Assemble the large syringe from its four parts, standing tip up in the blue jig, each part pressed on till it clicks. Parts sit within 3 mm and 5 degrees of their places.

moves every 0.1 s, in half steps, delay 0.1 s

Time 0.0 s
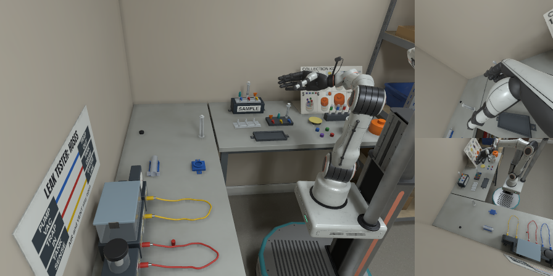C533 R606639596405521477479515597136t521485675i530648677m506649678r482650673l460647646e644607481

hold
B504502500
B513507500
B525514500
R492500496 B537520500
B546524500
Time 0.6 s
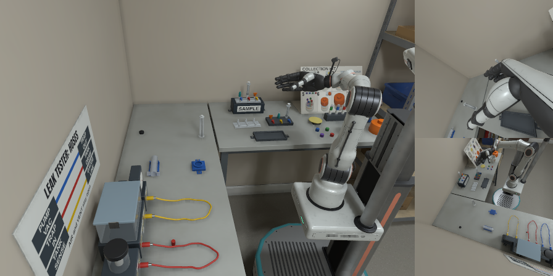C533 R599639592405521476479515597136t521485675i530648677m506649678r482650673l460647646e639607479

B552527499
B554528499
B552528500
B548526500
B540521500
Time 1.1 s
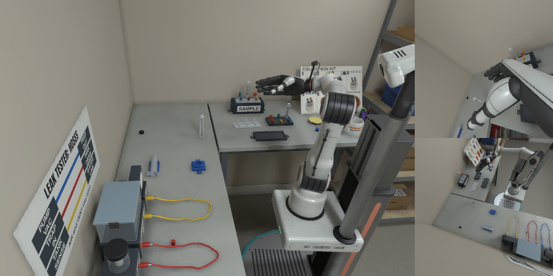C533 R568639576405522477480515597136t521485675i530648677m506649678r482650673l460647646e607607462

B530515500
B517509500
hold
hold
hold
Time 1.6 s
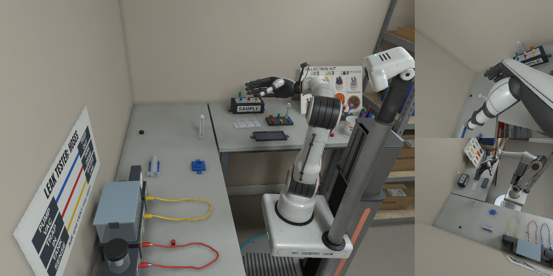C533 R560639572405521477480515597136t521485675i530648677m506649678r482650673l460647646e598607457

hold
hold
R499496498
R500486500e500486500
R500470500e500468500
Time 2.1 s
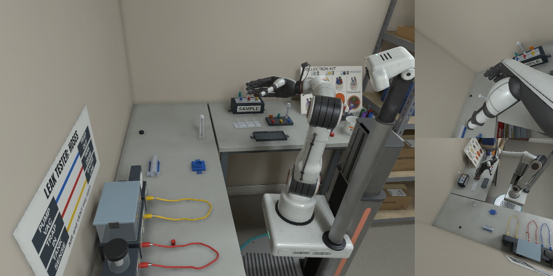C533 R560637572405521477480515597136t521485675i530648677m506649678r482650673l460647646e598606457

R497456499e500458500
R497448499e499458498
R499452498e499460498
R500456500e500460500
R500460500e500460500
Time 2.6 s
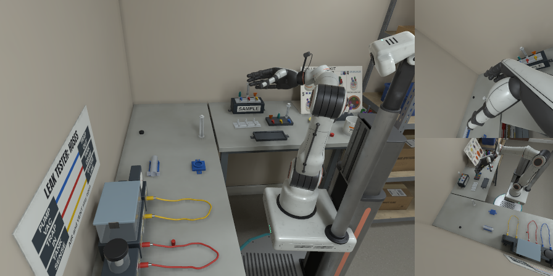C533 R560625572405522477480515597136t521485675i530648677m506649678r482650673l460647646e598595457

R498464501e501460502
R497476499e501462502
hold
hold
hold
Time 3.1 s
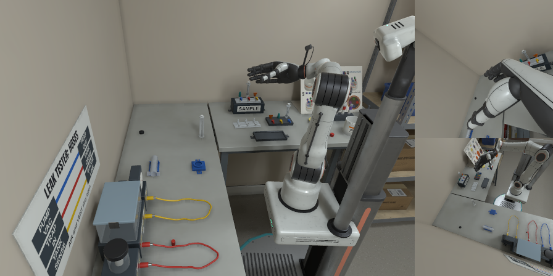C533 R560620572405521477480515597136t521485675i530648677m506649678r482650673l460647646e598588457

hold
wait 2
Ri498500500m500482499r500493501l500499500
Ri495500500m500444486r500461498l502479508
Ri493500499m502421452r502417467l507436502
Ri494500499m503439433r503420431l510413467
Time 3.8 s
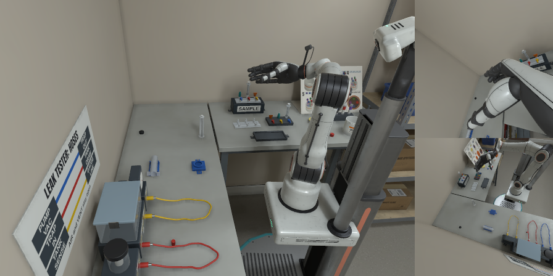C533 R560620572405521477480515597121t521485675i526648677m505606670r482621673l461632652e598588457

Rm503473447r502458432l507437435
R500500500r501491463l502478442
Rm500499494r501499491l500501471
Rr501500497l501501493
Rm500500499r501500497l501500497
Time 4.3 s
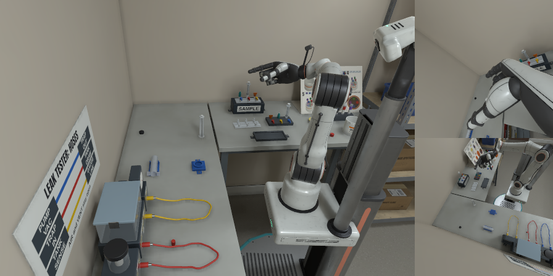C533 R560620572405521477480515597100t521484675i522648676m509562606r486556600l469556587e598588458

Rt500502500i500493502r500501494
R492500502501500497500t500507501i500486502
R483498507504500492500t500512501i500482501
R469498516506500486500t500515501i500487500
R455500524510502478500t500513500i500489500
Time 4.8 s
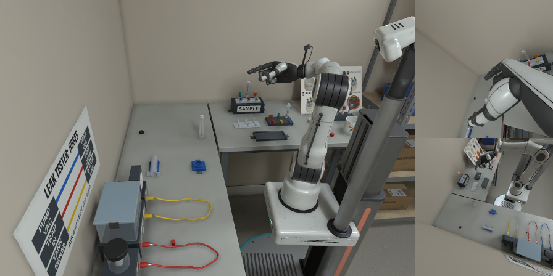C533 R558620574406526477480514597081t522494676i522631678m509562605r486557594l470555584e599588457

R442500531512504471500t500512500i500487500
R435500533515504466500t500512500i500487500
R430500532518506465500t500513500i500487500
R432502530521506466500t500511500i500488500
R434502525523506468500t500510500i500495500
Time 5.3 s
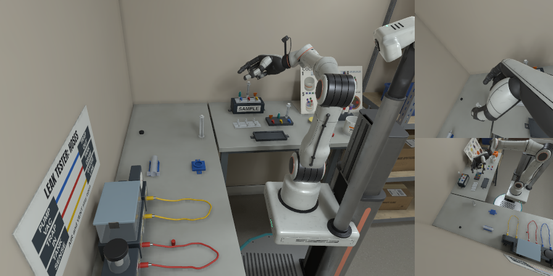C533 R542622582417553483485507599050t522515677i522611678m509562605r486557594l470555584e603588457

R434504523524508469500t500510500i500495500
R436506518526508471500t500499500i500499500
R437508513527506473500t500503499i500492499m500500498r500500498l500500499
R442510510530504476500t500502500i500499500m500500501r500499500l501500500
R445514507533504477500t500505500m500500501r500500501l500500501
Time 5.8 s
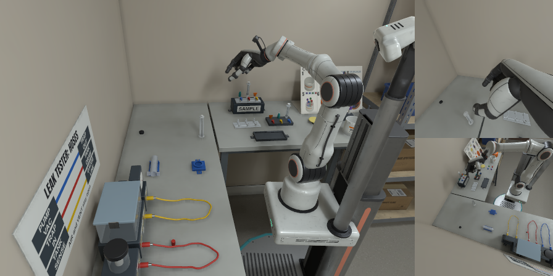C533 R526625589435576501488488599038t522523676i522603677m509562604r486557593l470555584e607588458

R449518503533502479500t500504500i500498500m500500501r500500501l500500501
R453522502534498481500t500510499i500489499m500500496r500501497l500501497
R456526501534496483500t500501500i499500500m500501500r500500499l501500500
R462526499535494485500i499505501m500500501r500500501
R467524496534490489500r500500502
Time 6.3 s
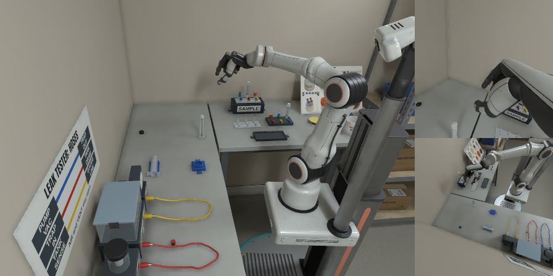C533 R514631591449582525482461590029t522531676i522600678m509562604r486557593l470556584e611588459

R471526494535488491500i500502500
R479526494536486493500
R480526490534484494500
R482524489532482494500
R482522489531480492500
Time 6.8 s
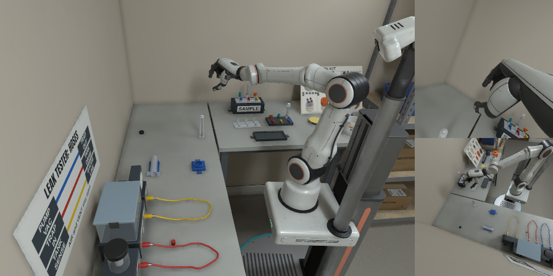C533 R507637590452575545468437570034t522528676i521604678m509562605r486557594l470555585e611588459

R484520488529478491500
R486518490527478492500
R487518493524474490500
R488518495524472490500
R491516497522472489500
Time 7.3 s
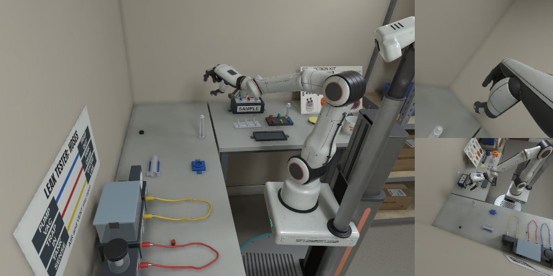C533 R503642588447566553449425542034t522528676i521604678m509562605r486557594l470555585e608588463

R491516497522472489500
R491512497519470488500
R491514499517470486500
R492510500517470486500
R494510500517470486500
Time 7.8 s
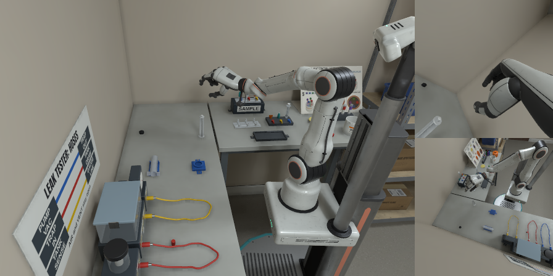C533 R500646587441562551433427511034t522528676i521604678m509562605r486557594l470555585e603587471

R494510500517470486500
R496512499517468486500
R496512499514468485500
R496512499514470485500
R494510500514470485500
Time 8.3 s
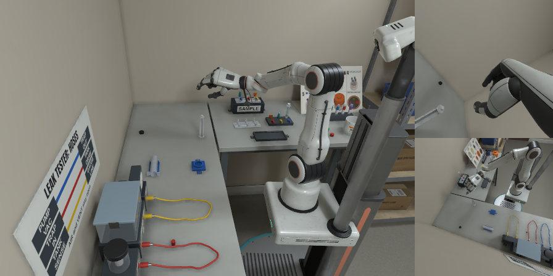C533 R498650586436564543425438479034t522528676i521604678m509562605r486557594l470555585e599588482

R494510500514470485500
R496512499514468483500
R495514497514468483500
R492516496514470483500
R492516494512470484500
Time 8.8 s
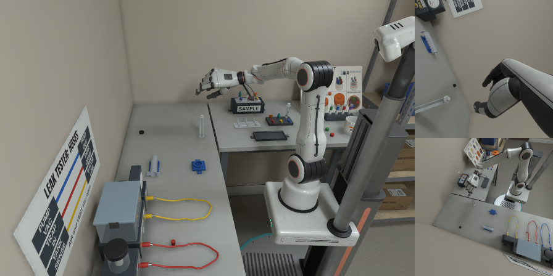C533 R497654585435568533427455449034t522528676i521604678m509562605r486557594l470555585e595590494

R492518496512468484500
R494522495512468484500
R494524495512468484500
R494524495512468484500
R495526497510468484500
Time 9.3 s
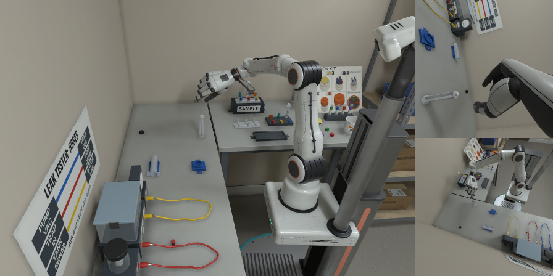C533 R495660584437574523439471427034t522528676i521604678m509562605r486557594l470555585e591594503

R497530499510468484500
R499530498510470486500
R499530496508474487500
R501526496507480489500
R499522498505486494500
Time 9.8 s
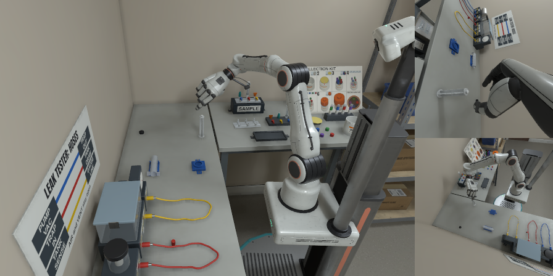C533 R495669583443581513461487409034t522528676i521604678m509562605r486557594l470555585e583601515

R501512497
R501508497501498497500
hold
R499498496500500500500
hold
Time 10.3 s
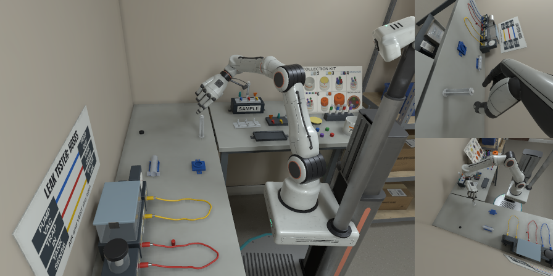C533 R495672583444582512465490407034t522528676i521604678m509562605r486557594l470555585e582602516

R501498497
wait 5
R503496497
hold
hold
hold
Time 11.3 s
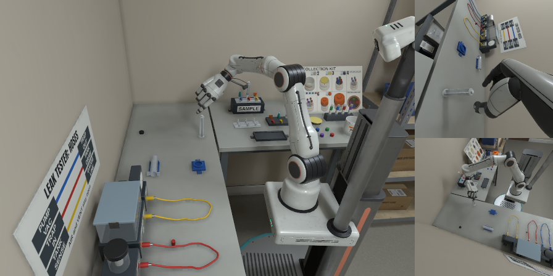C533 R495672583444582512465490407034t522528676i521604678m509562605r486557594l470555585e582601516

R502508493t500504500i500496500
R503520491t500505500i500495500
R503538491i500495500
R502552493t500504500i500495500
R503556495i500495500
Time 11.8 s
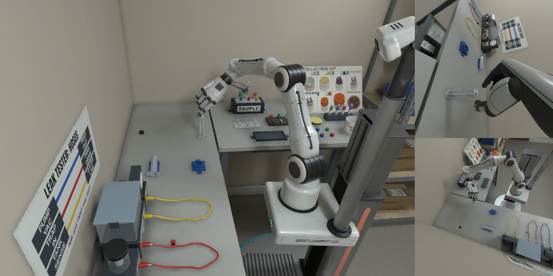C533 R496680581444582512465490407026t522533676i522599678m509562605r486557594l470555585e582602516

R503548497t499503500i499495500
R503532497t499503500i499495500
R501518497t500504500i500495500
Rt500504500i500494500
Rt500504500i501494500
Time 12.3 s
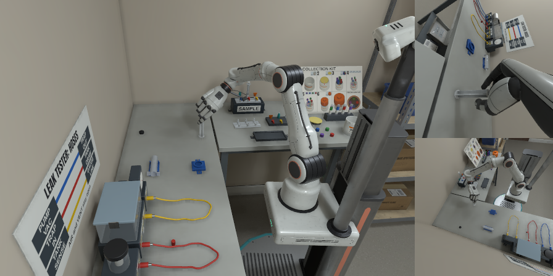C533 R496688581444582512465489407017t522538676i522592678m509561605r486557594l470555585e581603518

Rt500504500i501494500
Rt500504500i501494500
Rt500504500i500494500
Rt500504500i500494500
Rt499504500i500494500
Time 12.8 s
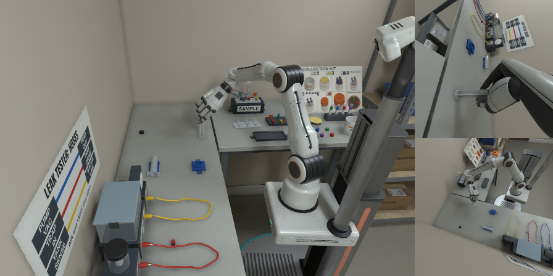C533 R496688581444582512465490407006t522544677i522582679m509562605r486557594l470555585e581603518

Rt500504500i501494500
Rt500504500i501494500
Rt500505500i501495499
Rt500504499i501494498r500500499
Rt501511496i502488495m500500496r500500496l500501497
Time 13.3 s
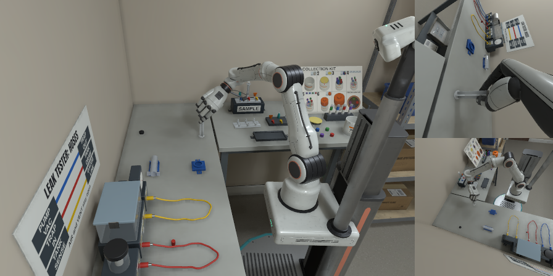C533 R496688581444582512465490407001t521547677i523577679m509562605r486557594l470555585e581603518

Rt502518494i503482493l501500496
R501494497t502516495i503485494m500500495r500500496l501501496
R501488497t501510497i501491497m500500495r500500496l501501496
R500476494t501507498i501493498r500500496
R500468487500498500500m500500496r500501496l500501497
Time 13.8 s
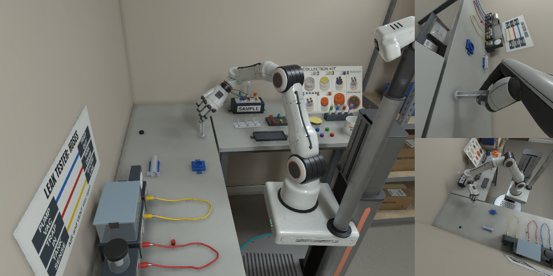C533 R496686581444582512465490407000t521548676i523576678m509562598r486557587l470557578e582602517

R499462471500494500500m500500496r500501496l500501497
R498464453500488500500t501508498m500500496r499501496l500501497
R496472428500484500500m500500496r499501496l500501497
R495482411500480500500t501510497i501491496m500501496l500501497
R494490401499478498500t501508498i500493497r500502497
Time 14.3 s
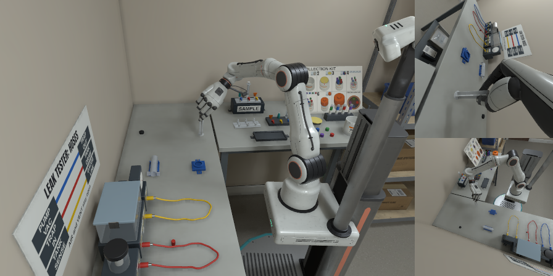C533 R495678568443582507474490404000t521548676i524576678m509562592r486558582l469559574e583599511

R496492399497476499500t502510497i501491497m500502498
R497492398498476501500t502512497i502489497r500502499
R498492400498476501500t502514496i502487495r499502499
R497492398497476499500t502515495i503485494
R496494401497476499500t502517495i503484494
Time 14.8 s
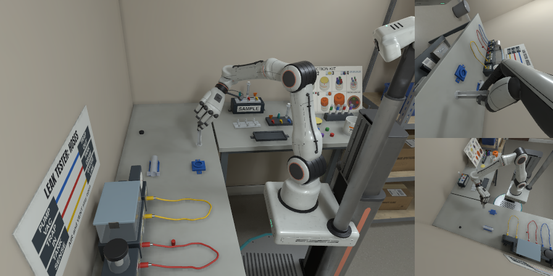C533 R494676538444582494497491400000t522548676i524575678m509564589r486561579l469559573e585592496

R497498404498478501500t502518495i503483494
R500502412498480501500
R501508429498482501500i502483493
R499514450498488501500
R500516473496492499500
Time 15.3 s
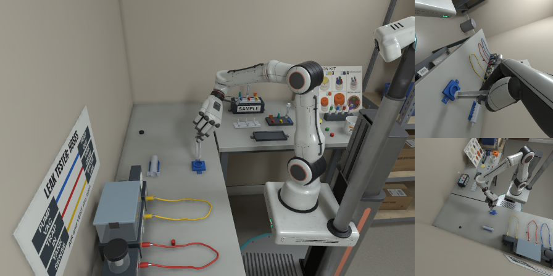C533 R494677517445582486513491401000t521549676i523575678m509564589r485561579l469559572e587590488

R501514489
R499510498
Rt502512496i502489496m500500499l500500499
R502500499t502508498i501494498
hold
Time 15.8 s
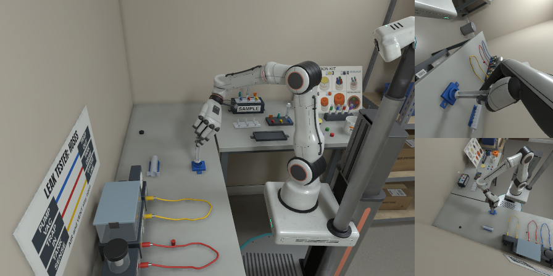C533 R494680515446582483514489402000t522549676i523575678m509564589r485561579l468559572e586590489

hold
Rt501508498l501500500
hold
hold
hold
hold
R500500500
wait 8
R502500499502500499500
R503502497504500499500
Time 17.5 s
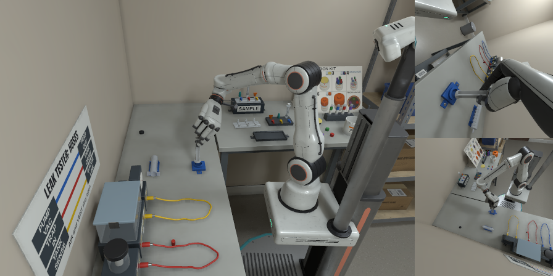C533 R494680516446582483514489402000t522548676i523576678m509564589r485561579l469559572e586590489

R504504492504500499500
R504504492506500498500
R504506492506500498500
R504510492503500497500
R503512497
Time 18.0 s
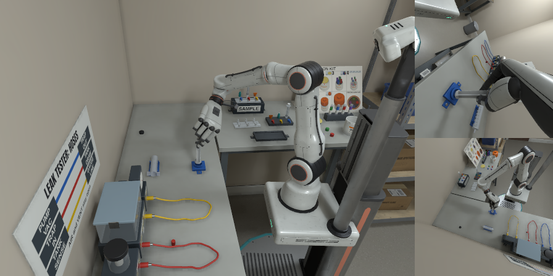C533 R495682514447584487514493401000t522548676i523576678m509564589r485561579l469559572e587590487

R502512499
R502510499
R502506499
R500502500
hold
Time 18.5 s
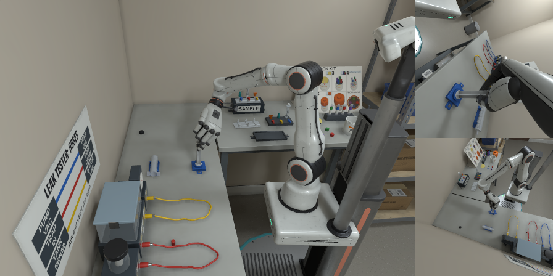C533 R495685514448584487514493401000t522548676i523576678m509564589r485561579l469559572e587590488

hold
hold
R502502499t502513496i502489496m500499501r500500501l501500501
R502508499t502518494i503485494
R502516499i503484494
R502524499t503521493i503480492r500500499
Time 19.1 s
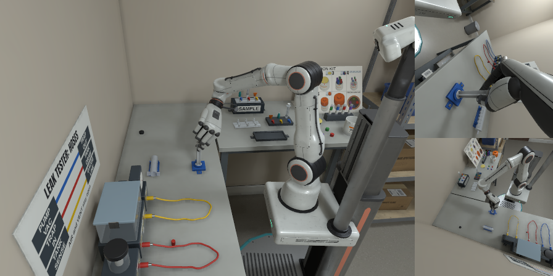C533 R495685514447584487514493401000t521550676i524576678m509563590r486561580l469559573e586590488

R502534499t504523492i504476490m500501499
R501542497t504526491i505471487
R501544497t505529489i506467485
R501548497t506532487i506463482
Rt507533486i507462480
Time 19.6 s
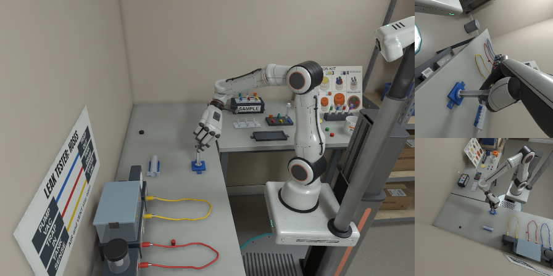C533 R495687515446583488513494401000t517553674i523577678m509564589r486561580l469559572e586590489

R496502501500500500500
hold
hold
R498504501
hold
hold
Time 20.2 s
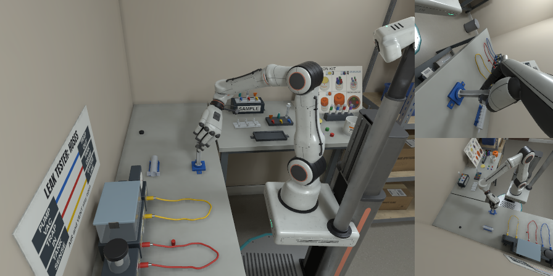C533 R495687515446583488512494401000t518553674i523577678m509564589r486561580l469559572e587590488

R498502501
R500500500
hold
R500496500
R500494500
R500492500
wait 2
Rt504525491i505470487
Rt503512498i502488496m500499502
Rt502480505i498528504m500500503r500499502l501500501
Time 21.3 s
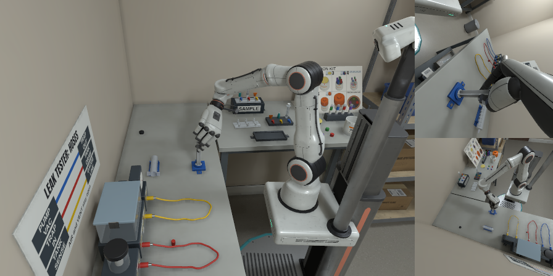C533 R495686515446583488513494401000t519553675i524577679m509564589r486561580l469559572e587590488

Rt500451505i497549503m500499508r500498506l500500504
Rt497438500i498556500m500499508r500499508l501498505
Rt502453495i500535496r500498506l501498506
Rt502476495i500522495m500500508r500500503l500499504
Ri500518495m500499507r500500503l500499502
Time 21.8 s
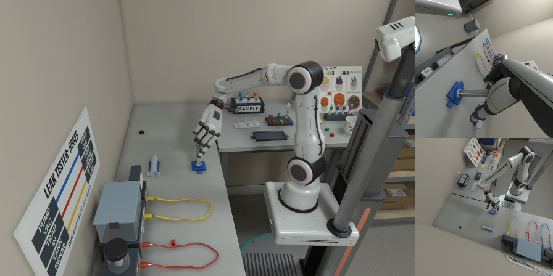C533 R495686515446583488513494401086t520490677i522631681m509563599r486558588l469557579e587590488

Rr500500503l500500502
Ri500506498r500500503l501500502
R504496499t500505501i499497500r500498504l501499504
R508488500t500510501i499491500
R513478502t501515501i500491500
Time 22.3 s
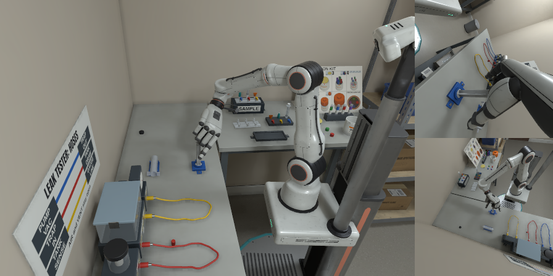C533 R495685515446583488513494401092t521488676i521639679m509562605r486557593l470556583e588590487

R519466507500502500500t500513501i500493499
R510460512499504498500t500512500i500492499
R490464514499508498500t500512500i500489500
R460480521499514496500t500511500i500489500
R434496531499518496500t500511500i500488500
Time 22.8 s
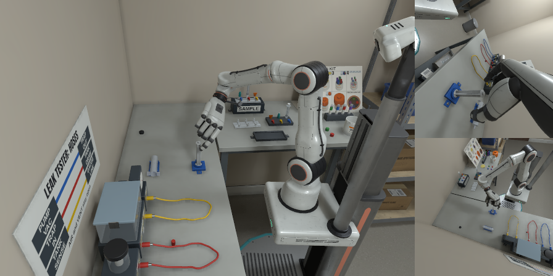C533 R495677518446584490508494401063t522509677i521624678m509562605r486557594l470556584e589589486

R419508542499522496500t500510499i500489495
R416514553501524497500t500509495i500488488
R420516559501524497500t500508491i502488480
R424518564502524499500t501509483i501496491
R424520566504524499500t500505489i501497491
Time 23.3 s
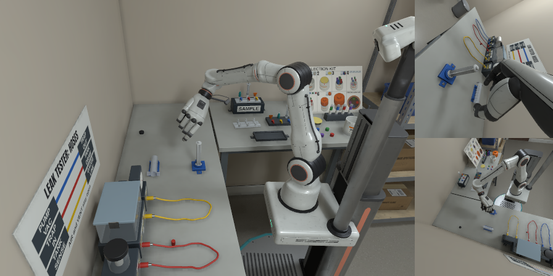C533 R474680531450586500488493401036t522525670i523602661m509562605r486557594l470556584e576595498

R422520566504524499500t501504491
R422520566504526501500t501505493i500501508
R424520566505526503500t501507494i498506520m500500498r500501497l500500498
R424520566505526503500t500501497i500501503m500500501r500501500l501500500
R422522566505526503500t499497504i500498494m500500501
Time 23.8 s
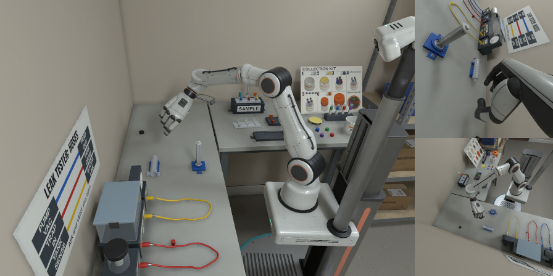C533 R453686550453588512466495406029t523535654i521607673m509562604r486557592l470556583e563606509

R424522566505526503500t499499504i500495491m500500499r500500499l500500499
R424522566505526503500t500503502i500495497m500499495r500500496l500500496
R424522566506526505500t501505499r500500496l501500496
R424522566508528504500m500500495r500500496l501501496
R424522566508528506500i500499499m500500495r500500496l501501496
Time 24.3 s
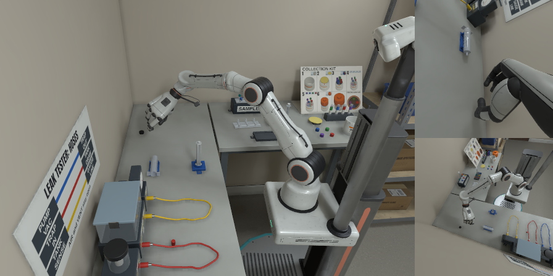C533 R432693568458588524445497417023t523536657i523598663m509561601r486557590l470556580e550621518

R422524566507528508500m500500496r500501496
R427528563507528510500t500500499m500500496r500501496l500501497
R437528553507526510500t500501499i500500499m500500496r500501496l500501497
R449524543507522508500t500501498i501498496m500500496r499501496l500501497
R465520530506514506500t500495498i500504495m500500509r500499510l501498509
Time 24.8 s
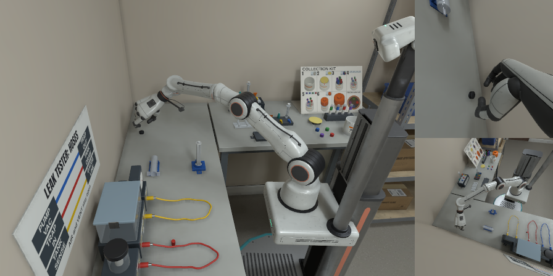C533 R414700584462585536427497431021t523537656i523597662m509561594r486558584l470557575e541637522

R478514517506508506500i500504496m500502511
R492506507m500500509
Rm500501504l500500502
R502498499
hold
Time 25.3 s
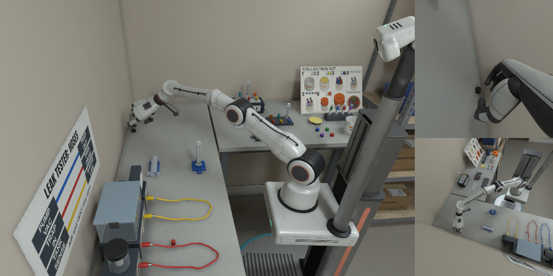C533 R409704589462583541423497437028t523532654i523601656m509562604r486557594l470555584e538644523

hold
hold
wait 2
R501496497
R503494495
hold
